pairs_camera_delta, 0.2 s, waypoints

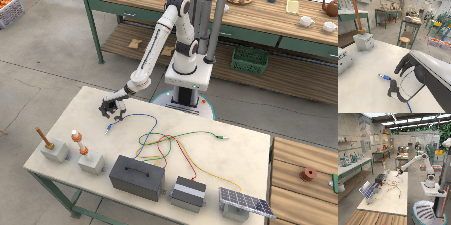R -313 35 1329, -15 88 45, -96 -24 16, 13, tips 25 42 155, 25 91 157, 9 62 105, -14 57 94, -31 56 85. Base. Camera 1985, 3 -61 -79

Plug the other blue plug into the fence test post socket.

position x=-12 y=+19 z=+5 rotation rx=+0.7 ry=+0.5 rz=+0.2 grip=-1 thumb thumb_x=+0 thumb_y=+0 thumb_z=+0 index index_x=+0 index_y=+0 index_z=+0 middle middle_x=+0 middle_y=+0 middle_z=+0 ring ring_x=+0 ring_y=+1 ring_z=-1 little little_x=+1 little_y=+0 little_z=+0 | base forward=+0 left=+0 turn_left=+0.0
